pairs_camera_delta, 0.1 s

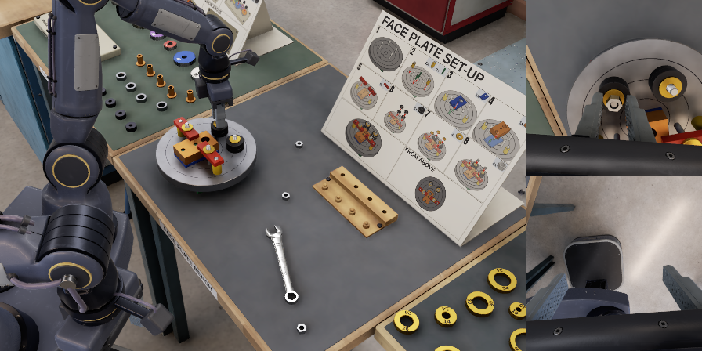R -190 232 814, 1 71 71, -35 66 -66, 110. L -104 -134 1480, 1 71 71, 30 67 -68, 26. Base. Camera 1046, -1 -71 -70

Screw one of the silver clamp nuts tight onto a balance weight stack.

R: position x=+0 y=+0 z=+0 | L: position x=+0 y=+0 z=+0 rotation rx=-0.3 ry=-21.3 rz=-21.8 | base forward=+0 left=+0 turn_left=+0.0
